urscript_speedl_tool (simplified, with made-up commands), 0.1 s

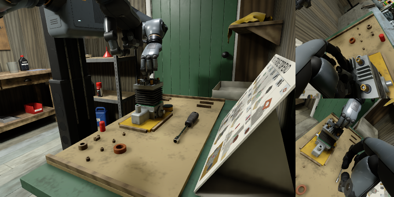R -62 16 471, 0 100 0, 49 0 87, 0, tips 17 35 107, 25 57 109, 6 44 75, -13 40 67. L -1 107 735, 0 100 0, 23 0 97, 0, tips 17 -34 107, 25 -57 109, 6 -44 65, -13 -41 58. Base. Camera 301, -1 26 96, 100 5 0

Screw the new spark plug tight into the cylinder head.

right: speedl(in_tool([0.000, 0.000, 0.000, 0.00, 0.00, 0.00]), a=5)
right: rq_move(255)
right: set_thumb([0.000, 0.000, 0.000])
right: set_index([0.000, 0.000, 0.000])
right: set_middle([0.000, 0.000, 0.000])
right: set_ring([0.000, 0.000, 0.000])
left: speedl(in_tool([0.000, 0.002, -0.003, 0.01, 0.00, 0.53]), a=5)
left: rq_move(255)
left: set_thumb([0.000, 0.000, 0.000])
left: set_index([0.000, 0.000, 0.000])
left: set_middle([0.000, 0.000, 0.000])
left: set_ring([0.000, 0.000, 0.000])
set_base([0.000, 0.000, 0.00])
